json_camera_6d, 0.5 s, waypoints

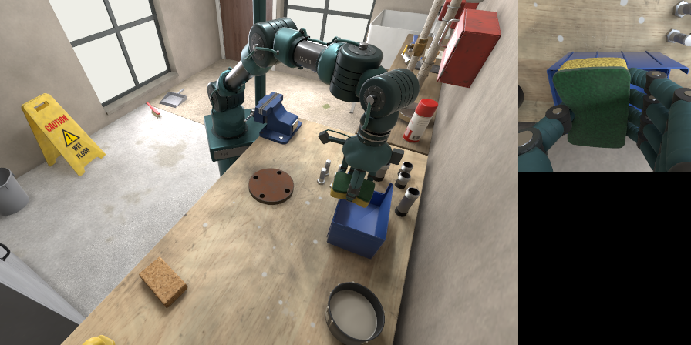R 236 30 636, 1 70 71, 42 -65 64, 47, tips 0 -37 145, 35 28 147, 12 28 147, -12 28 147, -35 28 147. Camera 650, -1 -70 -71
{"arm": {"position": [0.236, 0.030, 0.636], "rotation": [-0.909, -0.289, 0.300, 0.417, -0.650, 0.635], "gripper": 0.047, "thumb": [0.000, -0.037, 0.145], "index": [0.035, 0.028, 0.147], "middle": [0.012, 0.028, 0.147], "ring": [-0.012, 0.028, 0.147], "little": [-0.035, 0.028, 0.147]}}

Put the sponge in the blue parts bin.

{"arm": {"position": [0.268, 0.030, 0.638], "rotation": [-0.898, -0.306, 0.317, 0.440, -0.642, 0.627], "gripper": 0.031, "thumb": [0.000, -0.031, 0.144], "index": [0.035, 0.025, 0.146], "middle": [0.012, 0.026, 0.146], "ring": [-0.012, 0.026, 0.147], "little": [-0.035, 0.026, 0.147]}}
